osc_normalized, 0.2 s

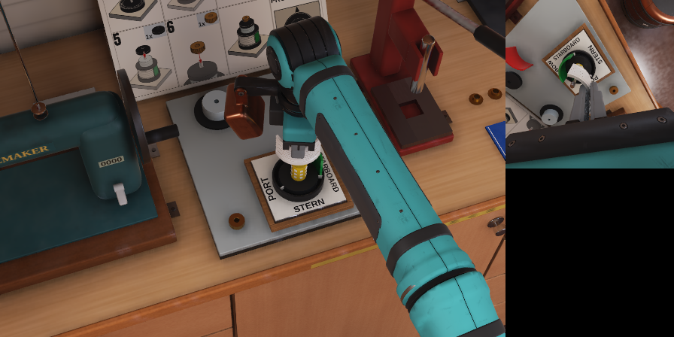R 693 141 177, 0 0 -100, -97 24 0, 4. Camera -4 323 1222, 54 -8 -84, -17 -99 -1

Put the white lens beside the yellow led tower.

[-0.032, -0.061, -0.091, -0.002, -0.009, 0.351, 0.99]
